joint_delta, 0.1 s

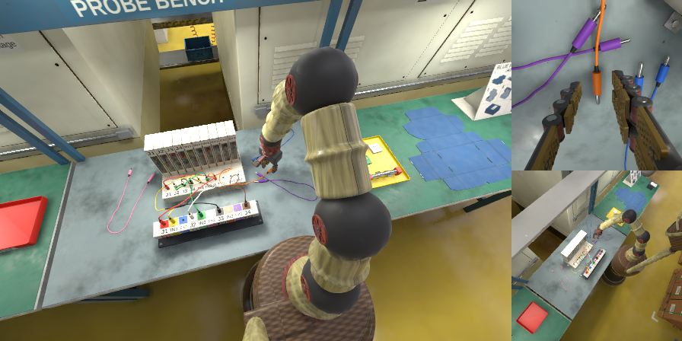R joints 0 19 30 107 -17 16 73, 551 -17 65, 14 -8 -99, 84 54 7, 39. Torso joints 245. Base. Camera 44 176 922, 50 -12 -86, -23 -97 0

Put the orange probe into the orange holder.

R500504502497497498505500 B500500500
